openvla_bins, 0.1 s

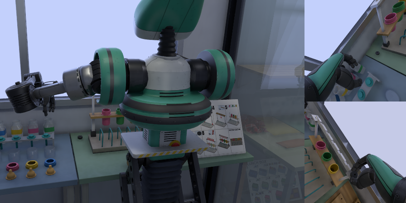R -32 -87 1654, -7 95 31, -73 -26 63, 20, tips 14 28 124, 23 60 125, 6 65 126, -10 43 56, -22 42 51. L -525 50 1489, -5 95 30, -11 29 -95, 44, tips 15 -17 124, 24 -76 125, 6 -76 125, -10 -40 67, -21 -39 60. Base. Camera 724, 6 -95 -31

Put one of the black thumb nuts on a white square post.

128 128 128 128 128 128 13 128 126 129 128 128 128 128 129 129 128 128 128 128 128 128 128 128 128 128 128 128 117 128 128 128 128 128 128 128 128 128 128 128 128 128 128 128 128 128 128
